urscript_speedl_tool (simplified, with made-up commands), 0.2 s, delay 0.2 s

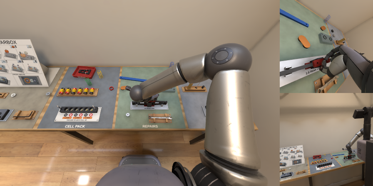R 61 552 322, 0 100 0, 79 0 62, 1, tips 15 28 90, 15 47 91, 6 38 52, -8 36 47. Base. Head 0 56. Camera 620, 0 83 56, 100 0 0

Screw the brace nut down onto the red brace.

speedl(in_tool([-0.004, -0.002, 0.002, 0.00, 0.00, 1.95]), a=5)
rq_move(255)
set_thumb([0.000, 0.000, 0.000])
set_index([0.000, 0.000, 0.000])
set_middle([0.000, 0.000, 0.000])
set_ring([0.000, 0.000, 0.000])
set_base([0.000, 0.000, 0.00])
set_head([0.00, 0.00])
